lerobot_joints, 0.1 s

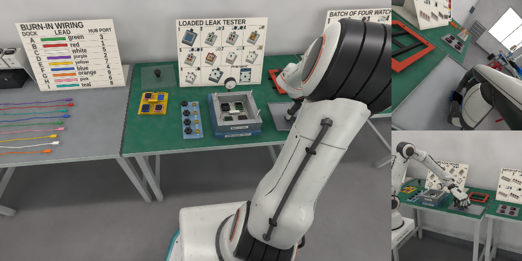R joints 28 20 114 -68 50 93, 499 -360 8, -1 -1 -100, -5 -100 1, 16, tips 24 40 155, 25 93 157, 9 62 94, -14 58 84, -30 58 76. Torso joints 416. Base. Head -6 54. Camera 14 148 673, 59 -6 -81, -10 -99 0
{"j1.pos": 27.6, "j2.pos": 19.9, "j3.pos": 114.3, "j4.pos": -68.2, "j5.pos": 49.9, "j6.pos": 92.7, "grip.pos": 12, "thumb_x.pos": 24.3, "thumb_y.pos": 40.2, "thumb_z.pos": 154.6, "index_x.pos": 24.6, "index_y.pos": 92.7, "index_z.pos": 156.7, "middle_x.pos": 8.7, "middle_y.pos": 61.9, "middle_z.pos": 93.9, "ring_x.pos": -13.6, "ring_y.pos": 57.9, "ring_z.pos": 84.0, "little_x.pos": -30.3, "little_y.pos": 57.6, "little_z.pos": 75.9, "t1.pos": 416.2, "forward.pos": 0.0, "left.pos": 0.0, "turn_left.pos": 0.0, "pan.pos": -6.0, "tilt.pos": 53.9}

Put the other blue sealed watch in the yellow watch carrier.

{"j1.pos": 27.5, "j2.pos": 19.5, "j3.pos": 114.1, "j4.pos": -67.8, "j5.pos": 50.3, "j6.pos": 92.0, "grip.pos": 1, "thumb_x.pos": 24.9, "thumb_y.pos": 47.6, "thumb_z.pos": 151.8, "index_x.pos": 25.7, "index_y.pos": 85.6, "index_z.pos": 154.1, "middle_x.pos": 9.3, "middle_y.pos": 62.4, "middle_z.pos": 90.4, "ring_x.pos": -14.6, "ring_y.pos": 58.6, "ring_z.pos": 81.3, "little_x.pos": -30.3, "little_y.pos": 58.6, "little_z.pos": 72.9, "t1.pos": 416.3, "forward.pos": 0.0, "left.pos": 0.0, "turn_left.pos": 0.0, "pan.pos": -6.1, "tilt.pos": 53.9}
